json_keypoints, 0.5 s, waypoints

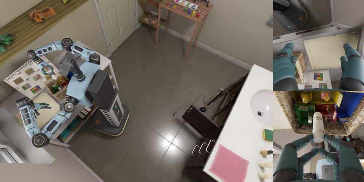R 461 -26 1049, -44 18 -88, -39 -92 1, 17, tips 19 -16 130, 19 17 131, -19 6 127, -19 -6 127. L 346 316 1022, 4 -3 -100, 50 87 0, 112, tips 19 66 131, 19 -66 131, -19 -66 131, -19 66 131. Base. Camera -588 424 2210, 17 -41 -90, -94 -33 -3
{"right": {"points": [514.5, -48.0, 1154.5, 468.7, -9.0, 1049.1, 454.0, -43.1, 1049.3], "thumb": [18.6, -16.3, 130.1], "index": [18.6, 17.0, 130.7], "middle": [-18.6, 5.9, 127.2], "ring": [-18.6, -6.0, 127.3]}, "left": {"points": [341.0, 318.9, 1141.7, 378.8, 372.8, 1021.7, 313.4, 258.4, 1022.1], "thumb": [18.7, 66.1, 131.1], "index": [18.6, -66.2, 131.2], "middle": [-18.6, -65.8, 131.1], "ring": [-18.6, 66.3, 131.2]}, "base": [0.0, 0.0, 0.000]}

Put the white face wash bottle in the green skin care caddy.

{"right": {"points": [508.6, 10.0, 1090.7, 454.2, 32.1, 985.5, 449.8, 10.1, 985.5], "thumb": [18.5, -4.1, 125.6], "index": [18.6, -2.7, 122.8], "middle": [-18.6, -1.6, 123.7], "ring": [-18.6, 1.5, 123.9]}, "left": {"points": [340.9, 318.9, 1141.7, 378.8, 372.7, 1021.7, 313.4, 258.4, 1022.0], "index": [18.6, -65.8, 131.2], "middle": [-18.6, -65.8, 131.2], "ring": [-18.6, 66.2, 131.3]}, "base": [0.1, 0.1, 0.000]}
